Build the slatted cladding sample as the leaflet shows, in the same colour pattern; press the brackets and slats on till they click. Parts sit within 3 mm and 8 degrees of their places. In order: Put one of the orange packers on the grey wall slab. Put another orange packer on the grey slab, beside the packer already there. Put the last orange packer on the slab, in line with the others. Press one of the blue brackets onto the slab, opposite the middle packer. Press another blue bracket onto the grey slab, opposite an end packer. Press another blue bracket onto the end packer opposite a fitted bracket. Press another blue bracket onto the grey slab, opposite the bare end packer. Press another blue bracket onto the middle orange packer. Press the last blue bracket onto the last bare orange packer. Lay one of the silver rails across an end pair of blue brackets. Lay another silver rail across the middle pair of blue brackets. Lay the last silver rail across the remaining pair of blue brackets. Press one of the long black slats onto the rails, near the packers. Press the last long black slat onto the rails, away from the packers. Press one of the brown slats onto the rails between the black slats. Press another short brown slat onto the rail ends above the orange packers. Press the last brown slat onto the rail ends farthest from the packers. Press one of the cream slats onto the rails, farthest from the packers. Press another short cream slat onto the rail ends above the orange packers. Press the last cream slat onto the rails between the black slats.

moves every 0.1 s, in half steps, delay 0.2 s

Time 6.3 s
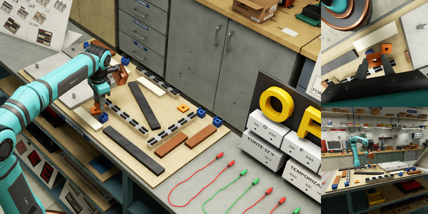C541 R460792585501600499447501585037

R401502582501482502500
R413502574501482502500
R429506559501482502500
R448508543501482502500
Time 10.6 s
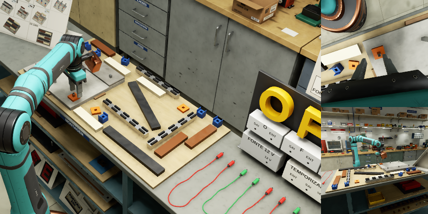C541 R441794602500600500442500581046

R577518446500536500500
R554530463499536498500
R532532479499530498500
hold
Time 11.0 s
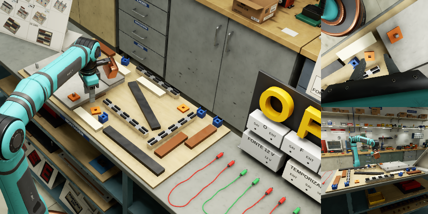C541 R456794593499600500460499592052

R504508495499508498500
R500500497
hold
hold
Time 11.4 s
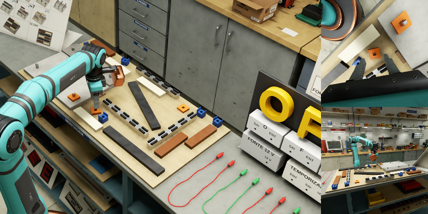C541 R459797591500600500471500596052

R499512498502500499500
R499528498
R499544498
R499550498
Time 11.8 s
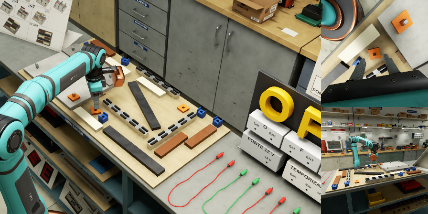C541 R459799591500600500471500596052

R499544498
R499534498
R500520497
hold
